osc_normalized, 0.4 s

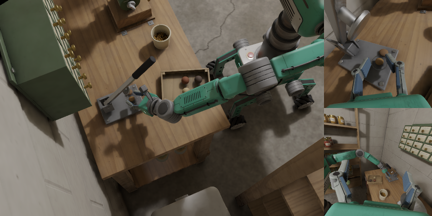R 425 -233 545, 29 95 -10, 95 -30 -10, 116. L 776 168 46, 52 -64 -57, -78 -63 0, 40. Camera 765 720 1425, -6 -33 -94, -96 29 -4

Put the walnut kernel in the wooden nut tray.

[0.000, 0.000, 0.000, 0.000, 0.000, 0.000, -1.00, 0.040, -0.040, -0.088, -0.009, -0.003, -0.003, 0.31]
